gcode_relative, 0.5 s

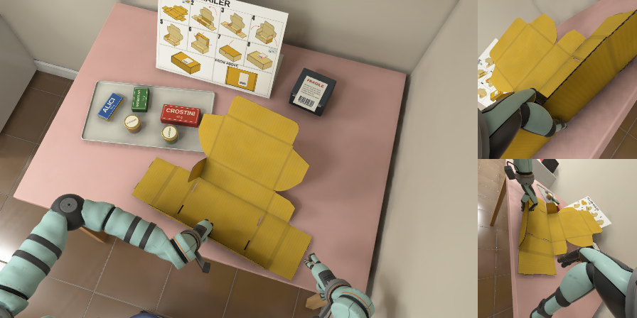R 509 -371 913, 0 0 -100, 71 70 0, 81, tips 13 -10 103, 18 90 104, 3 90 105. L 509 -40 801, -3 0 -100, -100 4 3, 0, tips 12 -35 104, 18 -44 105, 3 -45 104. Base. Camera 300 -247 2080, 35 16 -93, 41 -91 0

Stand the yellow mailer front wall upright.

T1 G91 G1 X0.0 Y0.4 Z0.2
T2 G91 G1 X-0.9 Y-19.2 Z0.0 A0.0 B0.0 C0.0 S0.3
M100 (base) 1.4 18.2 0.0
